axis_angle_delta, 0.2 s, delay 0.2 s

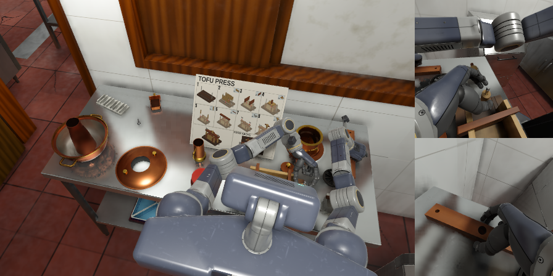R 722 -392 20, 34 -1 -94, -2 -100 0, 53, tips 15 13 124, 24 81 126, 7 81 125, -10 41 65, -21 39 59. L 438 -169 127, -70 -1 -71, -1 100 0, 37, tips 15 -21 125, 23 -73 126, 6 -73 125, -10 -40 66, -22 -40 59. Base. Camera -220 38 1179, 59 17 -79, 25 -97 -2

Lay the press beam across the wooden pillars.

right position: 0.0 0.0 -0.2; gripper: 4.2; thumb: 0.0 0.6 0.0; index: 0.0 -0.5 0.0; middle: 0.0 -0.5 0.0; ring: 0.0 0.0 0.0; little: 0.0 0.0 -0.1
left position: 0.0 0.0 0.0; gripper: 3.7; thumb: 0.0 0.0 0.0; index: 0.0 0.0 0.0; middle: 0.0 0.1 0.0; ring: 0.0 0.0 0.0; little: 0.1 0.0 -0.1
base: 0.0 0.0 0.0
